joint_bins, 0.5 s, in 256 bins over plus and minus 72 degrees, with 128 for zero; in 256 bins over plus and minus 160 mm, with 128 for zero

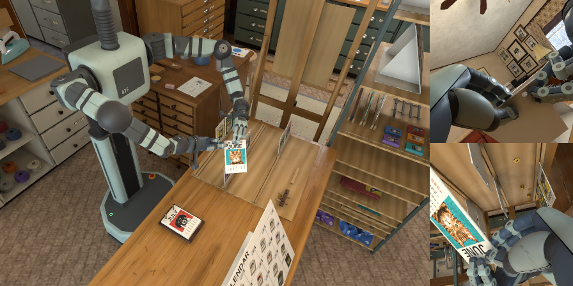R joints 106 13 30 100 -32 13 154, 546 72 259, 79 61 5, -41 59 -70, 0, tips 13 35 104, 19 45 105, 4 44 105, -8 32 50. L joints 92 42 37 83 -53 -18 -73, 572 106 265, 28 -74 -61, -42 48 -77, 2, tips 13 -33 104, 20 -48 106, 5 -47 106, -9 -36 47. Torso joints 821. Base. Camera 915 -620 1048, -37 61 -71, 83 55 4

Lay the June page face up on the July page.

123 138 108 121 110 105 101 0 128 128 128 128 128 128 128 128 128 128 128 128 144 135 120 150 144 147 128 103 128 139 128 128 119 127 128 118 128 128 130 134 129 128 128 128
